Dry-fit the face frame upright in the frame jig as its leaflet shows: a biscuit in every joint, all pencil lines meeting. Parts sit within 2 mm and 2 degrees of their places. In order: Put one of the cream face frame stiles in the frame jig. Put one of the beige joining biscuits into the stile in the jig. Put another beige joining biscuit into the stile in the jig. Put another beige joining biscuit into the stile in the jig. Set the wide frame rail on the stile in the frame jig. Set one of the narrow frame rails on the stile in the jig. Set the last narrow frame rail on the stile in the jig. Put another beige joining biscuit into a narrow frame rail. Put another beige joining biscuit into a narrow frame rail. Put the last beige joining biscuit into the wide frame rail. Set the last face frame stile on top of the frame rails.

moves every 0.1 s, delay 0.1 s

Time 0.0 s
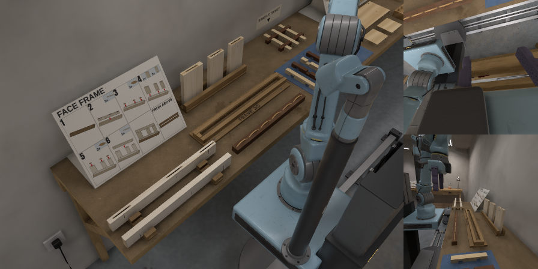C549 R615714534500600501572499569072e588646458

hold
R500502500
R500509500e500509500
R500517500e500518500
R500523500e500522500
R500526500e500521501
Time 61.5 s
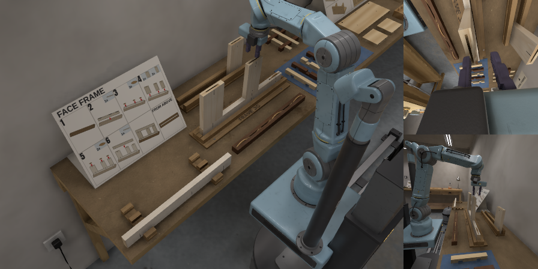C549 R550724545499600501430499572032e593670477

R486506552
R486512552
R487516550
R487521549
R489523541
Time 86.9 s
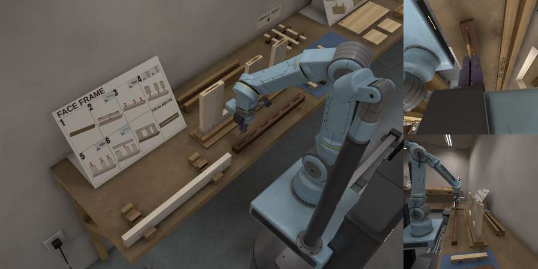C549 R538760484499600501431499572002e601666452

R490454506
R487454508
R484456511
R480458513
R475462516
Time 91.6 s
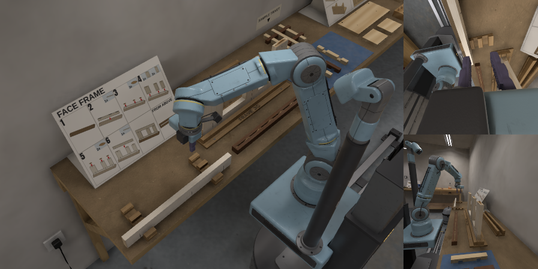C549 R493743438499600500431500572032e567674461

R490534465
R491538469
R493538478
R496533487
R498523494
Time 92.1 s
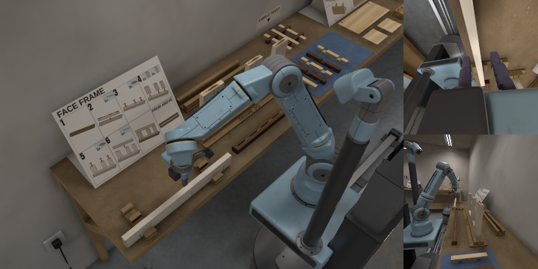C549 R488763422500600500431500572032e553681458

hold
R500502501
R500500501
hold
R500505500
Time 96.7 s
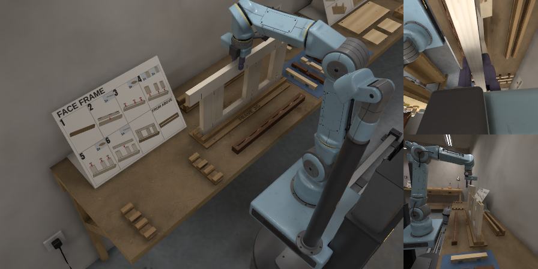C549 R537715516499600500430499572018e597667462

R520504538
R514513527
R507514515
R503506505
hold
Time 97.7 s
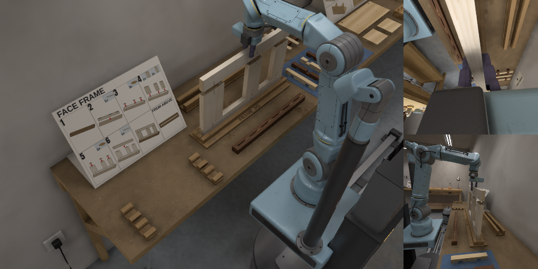C549 R545720531499600501430499572018e596668467

R500508500
R500507499
R500506499
R500505500
hold
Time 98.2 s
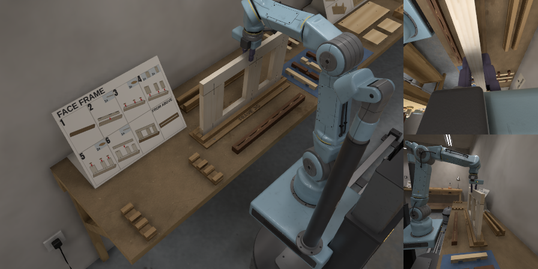C549 R545724531499600501430499572018e596668467

hold
hold
R500502500500500500522
hold
hold
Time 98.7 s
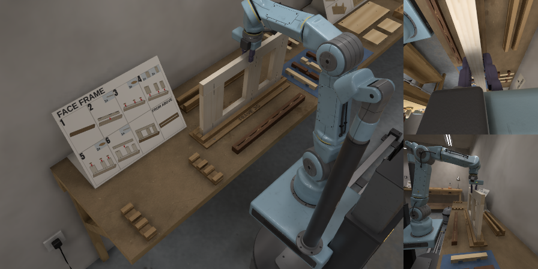C549 R545724531499600501430499572031e596668467

hold
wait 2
R500499500
R501497499
R501489499
R501479499
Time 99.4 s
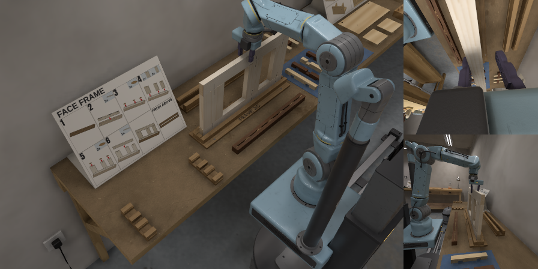C549 R545723531499600501430499572040e597668467

R502471498
R506465494
R513467486
R522474477
R527482471
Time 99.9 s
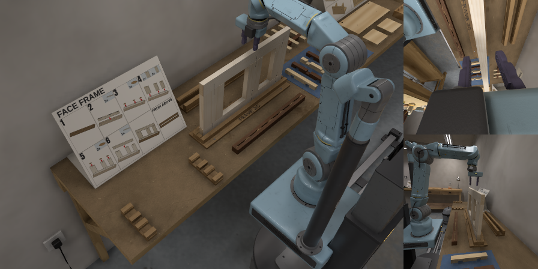C549 R550707526499600501430499572040e600667460

R529488470
R527492473
R522496477
R515498485e505501481
R507499494
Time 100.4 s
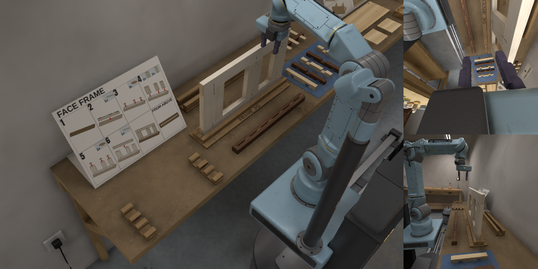C549 R564702512499600501430499572040e608666444

R501500499
hold
hold
hold
hold
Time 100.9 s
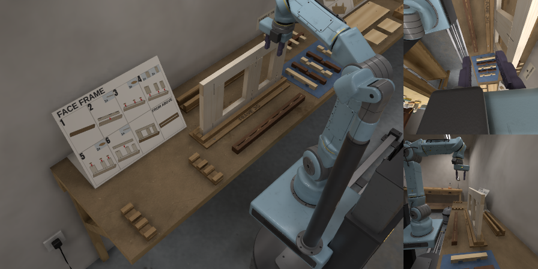C549 R565701511499600501430499572040e608667443

hold
hold
hold
hold
hold
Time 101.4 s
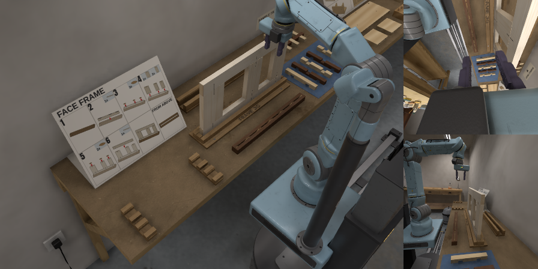C549 R565701511499600501430499572040e608667443

done
